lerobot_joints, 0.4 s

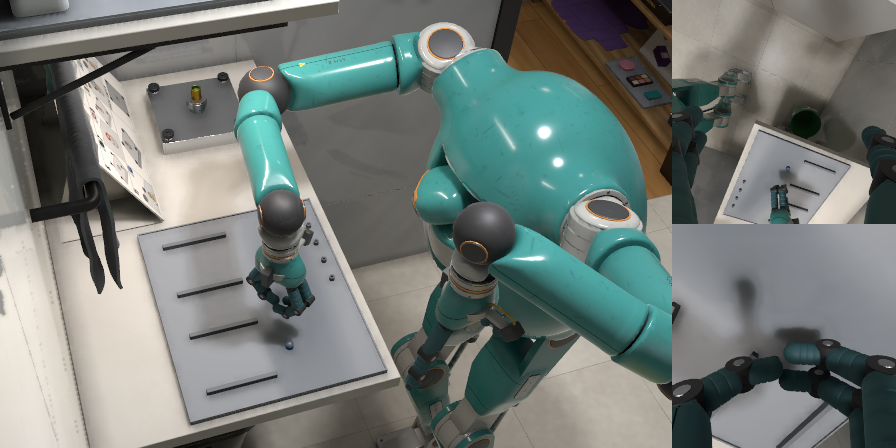R joints 89 35 -67 96 -97 93 135, 444 -21 58, 0 0 -100, -55 83 0, 0, tips 0 -10 128, 12 8 129, -12 3 129. L joints 112 96 -64 115 -58 110 66, 339 319 320, -1 0 -100, 96 26 -1, 126, tips 0 75 145, 12 -74 147, -12 -74 147. Torso joints 468. Base. Camera 849 885 1350, -33 -59 -74, -90 42 6
{"right_j1.pos": 89.2, "right_j2.pos": 35.3, "right_j3.pos": -67.3, "right_j4.pos": 96.4, "right_j5.pos": -96.7, "right_j6.pos": 93.3, "right_j7.pos": 134.8, "right_grip.pos": 0, "right_thumb_x.pos": 0.0, "right_thumb_y.pos": -9.5, "right_thumb_z.pos": 128.5, "right_index_x.pos": 11.5, "right_index_y.pos": 8.0, "right_index_z.pos": 129.4, "right_middle_x.pos": -11.5, "right_middle_y.pos": 3.2, "right_middle_z.pos": 129.4, "left_j1.pos": 112.4, "left_j2.pos": 95.7, "left_j3.pos": -64.1, "left_j4.pos": 114.6, "left_j5.pos": -58.0, "left_j6.pos": 109.5, "left_j7.pos": 66.4, "left_grip.pos": 100, "left_thumb_x.pos": 0.0, "left_thumb_y.pos": 75.1, "left_thumb_z.pos": 145.4, "left_index_x.pos": 11.5, "left_index_y.pos": -74.0, "left_index_z.pos": 146.6, "left_middle_x.pos": -11.5, "left_middle_y.pos": -74.0, "left_middle_z.pos": 146.6, "t1.pos": 467.7, "forward.pos": 0.0, "left.pos": 0.0, "turn_left.pos": 0.0}

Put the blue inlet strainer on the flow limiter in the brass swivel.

{"right_j1.pos": 91.1, "right_j2.pos": 26.8, "right_j3.pos": -68.8, "right_j4.pos": 88.2, "right_j5.pos": -98.2, "right_j6.pos": 92.4, "right_j7.pos": 135.3, "right_grip.pos": 13, "right_thumb_x.pos": 0.0, "right_thumb_y.pos": -17.2, "right_thumb_z.pos": 129.5, "right_index_x.pos": 11.5, "right_index_y.pos": 16.2, "right_index_z.pos": 130.4, "right_middle_x.pos": -11.5, "right_middle_y.pos": 15.5, "right_middle_z.pos": 130.5, "left_j1.pos": 112.4, "left_j2.pos": 95.6, "left_j3.pos": -64.1, "left_j4.pos": 114.6, "left_j5.pos": -58.0, "left_j6.pos": 109.6, "left_j7.pos": 66.6, "left_grip.pos": 100, "left_thumb_x.pos": 0.0, "left_thumb_y.pos": 75.1, "left_thumb_z.pos": 145.4, "left_index_x.pos": 11.5, "left_index_y.pos": -74.0, "left_index_z.pos": 146.6, "left_middle_x.pos": -11.5, "left_middle_y.pos": -74.0, "left_middle_z.pos": 146.6, "t1.pos": 467.7, "forward.pos": 0.0, "left.pos": 0.1, "turn_left.pos": 0.0}
